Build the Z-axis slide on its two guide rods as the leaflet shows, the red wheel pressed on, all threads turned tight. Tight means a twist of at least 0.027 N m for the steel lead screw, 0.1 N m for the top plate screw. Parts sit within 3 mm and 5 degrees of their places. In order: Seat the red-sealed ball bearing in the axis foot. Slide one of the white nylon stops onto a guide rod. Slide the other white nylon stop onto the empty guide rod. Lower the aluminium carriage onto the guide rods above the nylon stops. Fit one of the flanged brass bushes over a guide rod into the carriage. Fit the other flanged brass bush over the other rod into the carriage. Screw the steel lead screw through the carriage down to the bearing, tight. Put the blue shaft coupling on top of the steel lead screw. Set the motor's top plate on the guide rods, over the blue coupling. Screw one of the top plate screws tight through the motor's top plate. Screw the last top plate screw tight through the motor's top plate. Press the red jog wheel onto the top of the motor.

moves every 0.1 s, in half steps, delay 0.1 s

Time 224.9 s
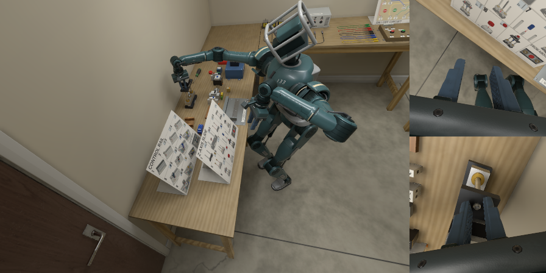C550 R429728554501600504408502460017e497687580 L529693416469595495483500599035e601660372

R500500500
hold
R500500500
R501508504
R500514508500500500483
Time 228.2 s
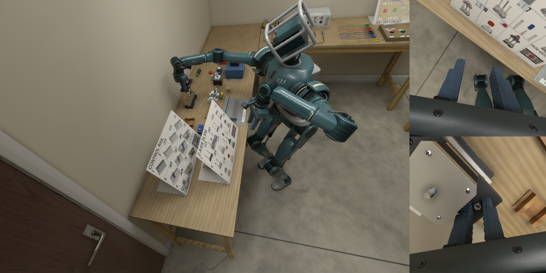C550 R430731555501600504567502426017e498691581 L529693416469595495483500599035e601659372

hold
R500498500500498500500
R499492496500486500500
R498486492499466498500
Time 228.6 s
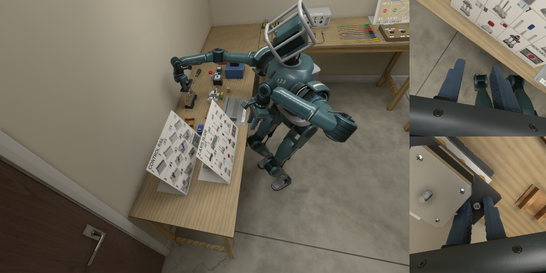C550 R430730555501600504568502427017e497690581 L529693416469595495483500599035e601659372

R498488494499438498500
R499496498499414496500
R500500500499404496500
R499500498499400496500
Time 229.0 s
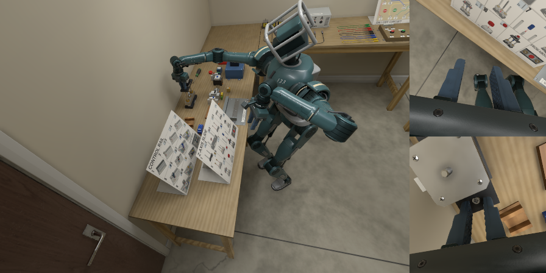C550 R429728554501600504597500476017e497689580 L529693416469595495483500599035e601659372

R500500500499400496500
R500500500499400496500
R500500500497402497500
R500500500497402497500
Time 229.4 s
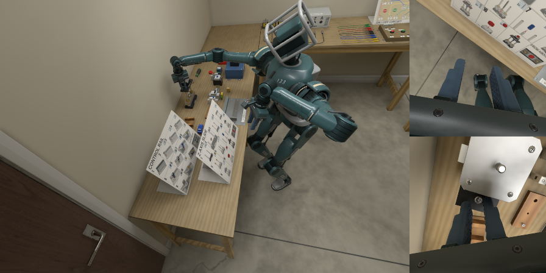C550 R429728554501600504588497548017e497689580 L529693416469595495483500599035e601659372

R500500500499400496500
R500500500499400496500
R500500500499400496500
R500500500499400496500
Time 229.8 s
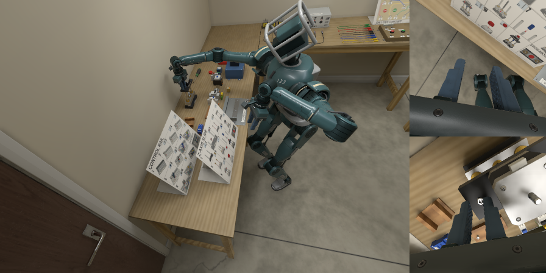C550 R429728554501600504532496595017e497688580 L529693416469595495483500599035e601659372

R500500500499400496500
R500500500499400496500
R500500500499402496500
R500500500499402496500
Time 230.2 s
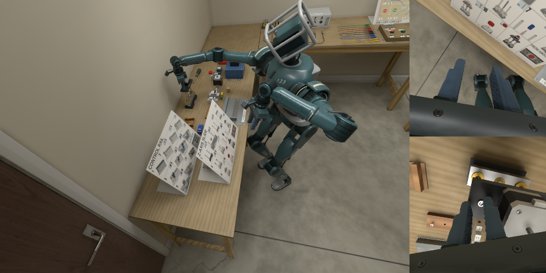C550 R429728554501600504460497591017e497688580 L529693416469595495483500599035e601659372

R500500500499400496500
R500500500497406497500
R500500500498442499500
R500500500500480500500
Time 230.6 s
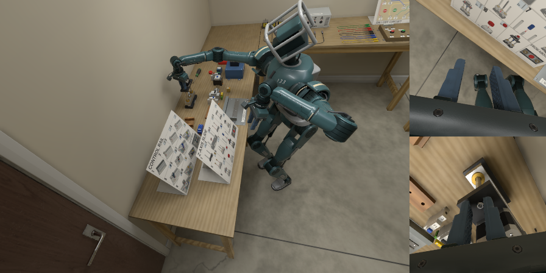C550 R429728554501600503414499551017e498688581 L529693416469595495483500599035e601659372

hold
hold
R499508504
R499516511500500500483
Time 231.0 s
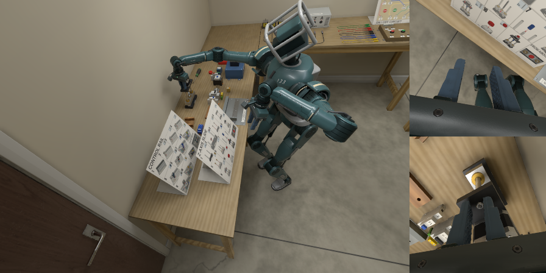C550 R429729555501600504413499550017e498688581 L529693416469595495483500599035e601659372

hold
hold
hold
R499502502500508500500
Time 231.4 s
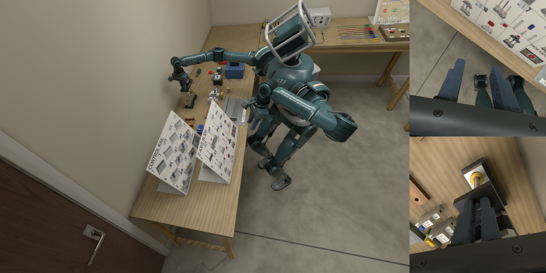C550 R430730555501600504413499549009e498689581 L529693416469595495483500599035e601659372

R499502502501544502500
R499502502501582504500
R501502502503600503500
R501502502503604503500
